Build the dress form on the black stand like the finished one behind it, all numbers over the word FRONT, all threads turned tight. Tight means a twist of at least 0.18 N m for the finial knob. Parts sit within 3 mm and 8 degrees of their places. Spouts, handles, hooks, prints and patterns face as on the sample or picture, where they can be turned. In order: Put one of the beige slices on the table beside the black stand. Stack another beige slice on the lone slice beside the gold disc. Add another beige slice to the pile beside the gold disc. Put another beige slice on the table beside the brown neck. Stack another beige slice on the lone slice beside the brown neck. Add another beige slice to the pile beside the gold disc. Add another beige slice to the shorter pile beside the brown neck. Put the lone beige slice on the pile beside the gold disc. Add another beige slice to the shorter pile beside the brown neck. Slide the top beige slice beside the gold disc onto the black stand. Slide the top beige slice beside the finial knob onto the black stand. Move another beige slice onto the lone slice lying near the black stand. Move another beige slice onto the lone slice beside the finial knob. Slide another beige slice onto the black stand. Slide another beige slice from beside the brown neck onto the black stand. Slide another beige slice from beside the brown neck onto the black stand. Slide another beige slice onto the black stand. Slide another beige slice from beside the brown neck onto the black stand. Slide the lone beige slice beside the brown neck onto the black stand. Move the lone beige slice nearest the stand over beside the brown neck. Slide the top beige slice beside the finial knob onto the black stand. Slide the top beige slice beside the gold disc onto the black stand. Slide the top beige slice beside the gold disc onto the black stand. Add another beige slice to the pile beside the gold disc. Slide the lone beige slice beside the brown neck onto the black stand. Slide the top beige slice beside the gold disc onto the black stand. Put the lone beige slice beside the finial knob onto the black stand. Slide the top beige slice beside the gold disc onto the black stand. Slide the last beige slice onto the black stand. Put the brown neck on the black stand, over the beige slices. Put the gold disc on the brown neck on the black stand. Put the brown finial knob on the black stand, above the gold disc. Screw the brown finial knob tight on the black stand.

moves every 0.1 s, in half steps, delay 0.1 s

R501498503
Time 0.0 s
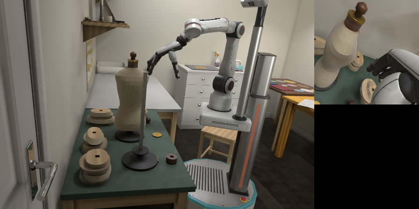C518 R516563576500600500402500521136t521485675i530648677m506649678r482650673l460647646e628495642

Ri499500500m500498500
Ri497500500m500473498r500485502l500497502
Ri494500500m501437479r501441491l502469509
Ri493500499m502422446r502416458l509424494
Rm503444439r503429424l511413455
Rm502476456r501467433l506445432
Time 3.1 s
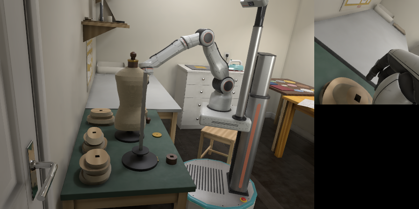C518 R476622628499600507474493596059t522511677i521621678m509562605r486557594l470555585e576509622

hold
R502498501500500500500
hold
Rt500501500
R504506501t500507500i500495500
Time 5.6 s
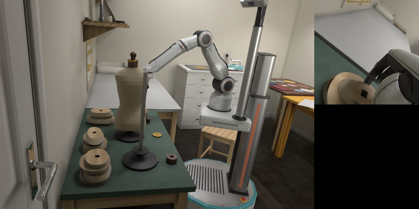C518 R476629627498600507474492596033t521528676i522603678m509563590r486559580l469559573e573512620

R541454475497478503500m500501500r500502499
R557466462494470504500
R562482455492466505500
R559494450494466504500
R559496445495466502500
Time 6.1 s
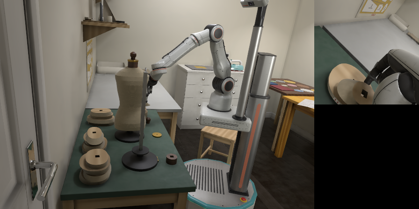C518 R488621618493600502452495588034t521528676i522603678m509564589r486561580l469559572e589502624

R555498433496464500500
R551502421497464501500
R545506414500466500500
R541508408501466498500
R540510406501466498500
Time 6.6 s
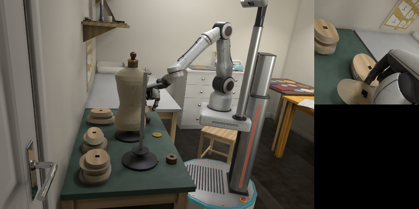C518 R500621600491600499429494570034t521528676i522603678m509564589r486561580l469559572e603498625

R538512405501466498500
R540514406500466500500
R540514406500466500500
R538514405501466498500
R536514405501466498500
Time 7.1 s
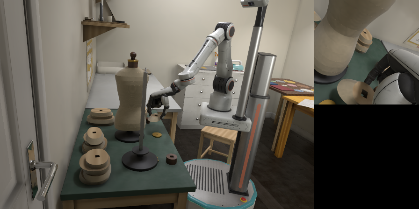C518 R512625571492600500409493541034t521528676i522603678m509564589r486561580l469559572e605498620

R534518404500466500500t505542488
R530518404500466500500
R522522401500466500500
R518522400500466500500
R513524402500466500500
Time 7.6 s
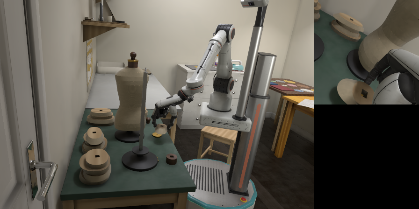C518 R520631545492600500401492510034t522528676i522603678m509564589r486561580l469559572e603500611

R511524402500466500500
R510532416500470500500
R505542440500480500500
R502542467498488499500
R499536487
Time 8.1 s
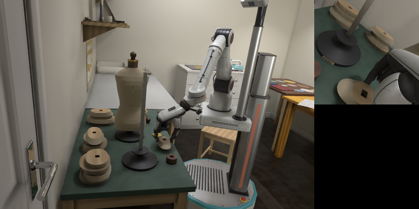C518 R523640524493600500401493485034t522528676i522603678m509564589r486561580l469559572e599507599

R498524499
R499516502
R499506502
hold
hold
